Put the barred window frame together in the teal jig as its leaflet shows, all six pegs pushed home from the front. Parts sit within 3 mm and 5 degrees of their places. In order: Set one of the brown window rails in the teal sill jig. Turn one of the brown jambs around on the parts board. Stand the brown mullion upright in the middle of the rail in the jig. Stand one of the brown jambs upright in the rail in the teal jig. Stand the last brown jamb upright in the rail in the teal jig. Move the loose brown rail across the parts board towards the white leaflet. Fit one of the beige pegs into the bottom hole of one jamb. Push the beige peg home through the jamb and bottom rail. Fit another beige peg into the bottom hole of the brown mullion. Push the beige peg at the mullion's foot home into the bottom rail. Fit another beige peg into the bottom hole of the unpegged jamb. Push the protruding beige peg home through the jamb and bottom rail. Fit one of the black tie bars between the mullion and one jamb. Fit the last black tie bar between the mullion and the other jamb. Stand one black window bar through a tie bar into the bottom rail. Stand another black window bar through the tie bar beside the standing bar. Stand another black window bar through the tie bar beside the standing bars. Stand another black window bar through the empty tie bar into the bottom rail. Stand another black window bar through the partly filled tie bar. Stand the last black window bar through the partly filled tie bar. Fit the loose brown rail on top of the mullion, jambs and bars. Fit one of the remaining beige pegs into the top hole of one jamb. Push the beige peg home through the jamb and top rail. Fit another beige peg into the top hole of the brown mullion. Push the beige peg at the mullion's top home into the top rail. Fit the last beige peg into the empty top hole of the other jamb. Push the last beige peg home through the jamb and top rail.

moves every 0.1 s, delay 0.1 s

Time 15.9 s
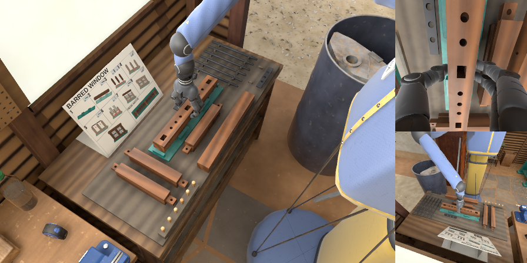C556 R490786472501600497585498447049t500464676i515536678m485536678e561633520

R501500499
R501500499500501501500
R502499500
R503499502500500500500
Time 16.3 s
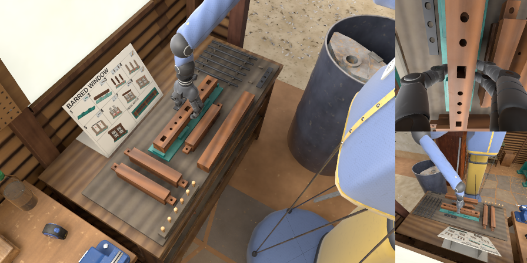C556 R490788472500600497584498446049t500464676i515536678m485536678e561634520

R502500501
R502502499501500500500
R501502498
R501501499501500499500
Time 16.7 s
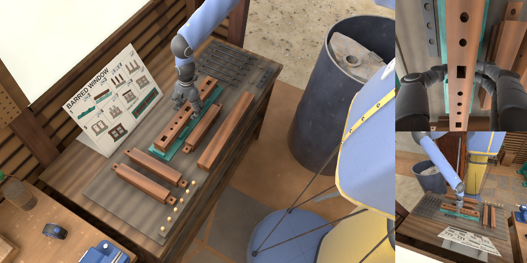C556 R490789472500600498584499446049t500464676i515536678m485536678e561635520

R501501499
R500501498
R500501498
R500501497
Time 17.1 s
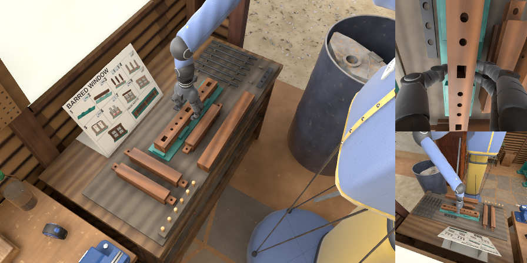C556 R490791473501600499584498446049t500464676i515536678m485536678e560636519

R500502497501500500500
R500502497
R500502497
R500502498
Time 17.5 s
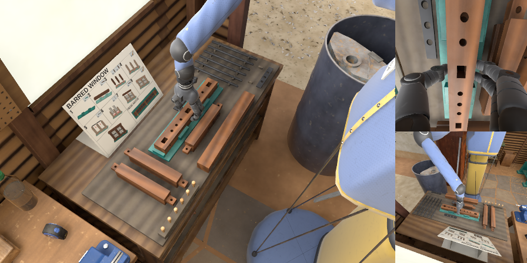C556 R490793473501600499584498446049t500464676i515536678m485536678e559637518

hold
R501496499
R500496498
R500497498
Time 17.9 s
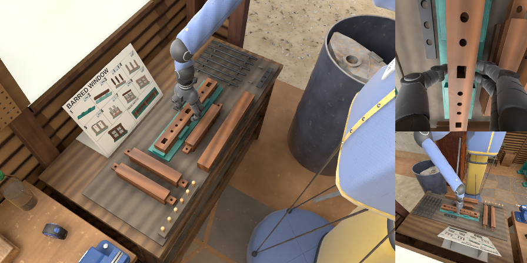C556 R490793473501600499584498446049t500464676i515536678m485536678e559637518

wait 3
R500499497t500519495i500484496m500484496
Rt500506499i500495499m500495499
Rt500499500i500501500m500501500
Rt500498500i500502500m500502500
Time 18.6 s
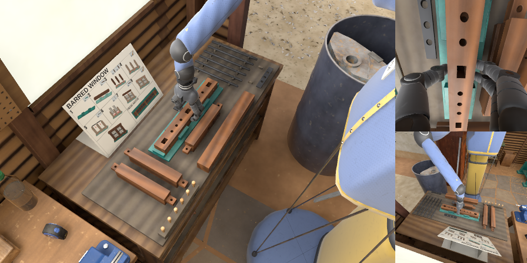C556 R490793472501600499584498446050t500464676i515536678m485536678e559638518

Rt500497500i500503500m500503500
Rt500497500i500504500m500504500
Rt500491500i500509500m500509500
Rm500507500
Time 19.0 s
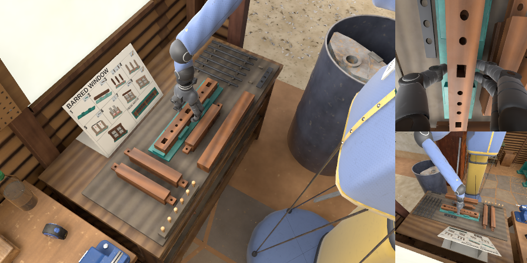C556 R490793472501600499584498446057t500460676i515539678m485540678e559638518

Ri500505500
Rt500498500
R500497499
R500489499
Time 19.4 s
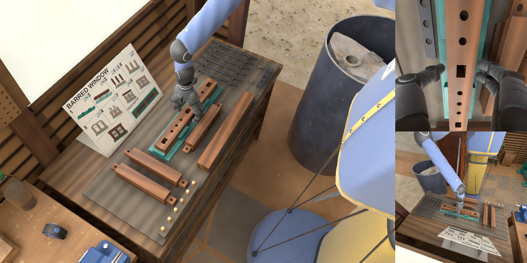C556 R490793472501600499584498446072t500452676i515546678m485546678e559638518

R500481499
R500473499
R501470499
R501474499
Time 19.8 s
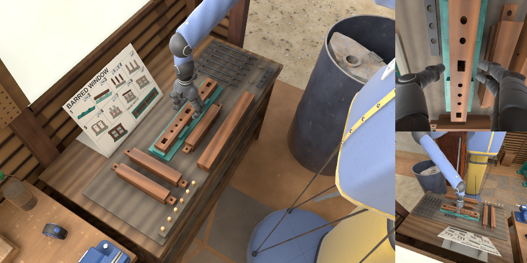C556 R490784472501600499584499446072t500452676i515546678m485546678e560633520

R500481499
R500490498
R500496499
hold
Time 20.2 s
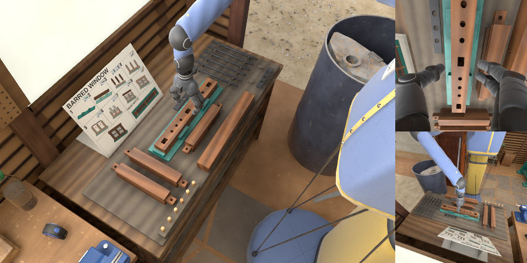C556 R490778472501600499584499446072t500452676i515546678m485546678e562629522

hold
R495497489501505500500t500504500i500496500m500496500
R489495477501511500500t500505500i500495500m500495500e485503487
R482493463501518500500t500505500i500495500m500495500
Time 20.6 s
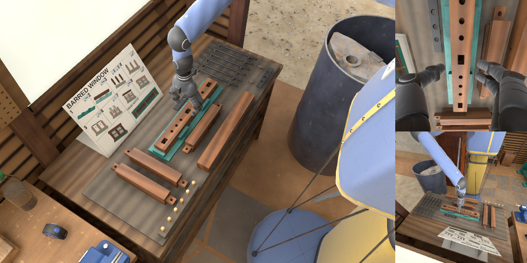C556 R488778469501600499581499442068t500454676i515544678m485545678e561629521

R477491453501523500500m500498500
R475490446501527500500t500508499i500494499m500494499
R473490444501529500500t500503500i500498500m500498500e470514466
R472489443501529500500t500499500i500501500m500500501e469514462
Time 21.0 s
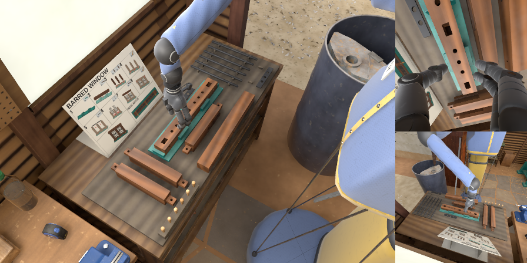C556 R478774449501600500555499417056t500461676i515539678m485539678e550633510

R472489442500529500500i500502500m500502500e470515460
R472490442500530500500m500501500e471514458
R471490443501530501500
R471489442501530501500
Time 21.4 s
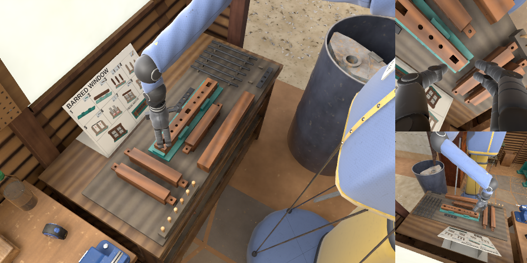C556 R465770424501600500513499401060t500458676i515540678m485540678e537639493

R472489442501529500500
R472489443501529501500
R474492445501528501500e475501447
R478500453501524501500e477496449
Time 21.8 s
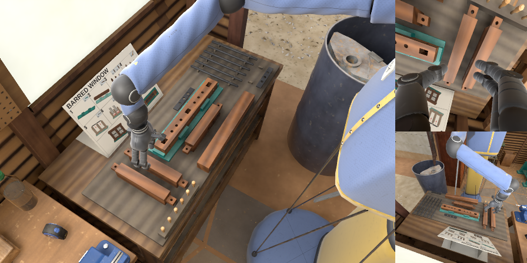C556 R452766399501600500469500405060t500458676i515540678m485540678e526644472

R482508464500518501500e485503459
R491515479500511501500
R497516492
R500510499
